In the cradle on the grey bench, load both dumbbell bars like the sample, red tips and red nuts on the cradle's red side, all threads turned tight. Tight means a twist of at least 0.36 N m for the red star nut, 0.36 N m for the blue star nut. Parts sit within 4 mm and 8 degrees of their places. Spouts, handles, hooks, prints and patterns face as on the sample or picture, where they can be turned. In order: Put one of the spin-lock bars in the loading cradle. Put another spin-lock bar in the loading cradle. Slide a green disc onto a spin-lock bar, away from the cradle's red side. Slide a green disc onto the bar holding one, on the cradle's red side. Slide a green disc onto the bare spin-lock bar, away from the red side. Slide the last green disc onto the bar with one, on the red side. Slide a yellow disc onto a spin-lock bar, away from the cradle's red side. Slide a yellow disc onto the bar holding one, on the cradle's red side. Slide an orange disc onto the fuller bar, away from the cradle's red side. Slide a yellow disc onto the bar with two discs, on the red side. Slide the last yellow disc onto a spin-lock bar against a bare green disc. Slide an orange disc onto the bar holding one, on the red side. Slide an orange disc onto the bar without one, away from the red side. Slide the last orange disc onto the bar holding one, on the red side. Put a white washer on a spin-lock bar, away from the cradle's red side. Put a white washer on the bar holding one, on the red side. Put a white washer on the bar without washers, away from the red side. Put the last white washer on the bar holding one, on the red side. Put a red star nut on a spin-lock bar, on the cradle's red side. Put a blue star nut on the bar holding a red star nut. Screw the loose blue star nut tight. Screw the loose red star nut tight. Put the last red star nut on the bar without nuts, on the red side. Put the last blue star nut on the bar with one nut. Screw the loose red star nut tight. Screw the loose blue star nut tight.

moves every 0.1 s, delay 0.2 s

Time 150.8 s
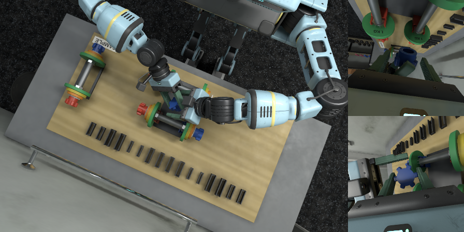C583 R499736287540558429432570520053e421693378 L495735290431570519464489407070e610691287

L500500500500500500460
L500500500500500500490
L500500500500500500490
L500500500500500500490
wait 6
R500500500500500500519
hold
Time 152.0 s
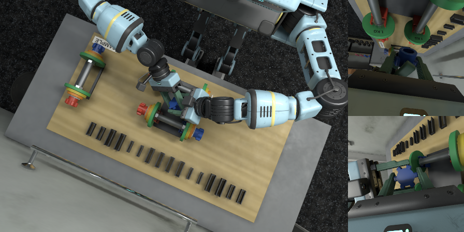C583 R499736287540558429432570520053e421693378 L495735290431570519464489407051e610691287

hold
hold
R499499502 L503502498499502500500
R497496505 L507506494497504500500
